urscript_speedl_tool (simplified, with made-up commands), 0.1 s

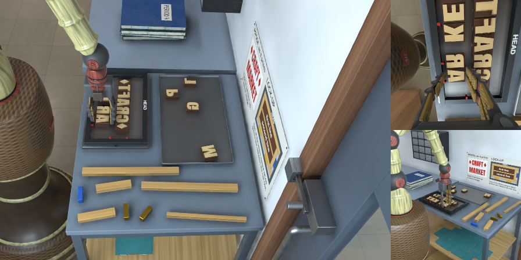R -226 1151 996, 0 100 0, 100 0 7, 57. Base. Camera 1197, 7 77 64, 100 -9 0

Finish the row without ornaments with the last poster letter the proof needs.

speedl(in_tool([-0.002, 0.002, -0.052, 0.00, 0.00, 0.00]), a=5)
rq_move(145)
set_base([0.000, 0.000, 0.00])
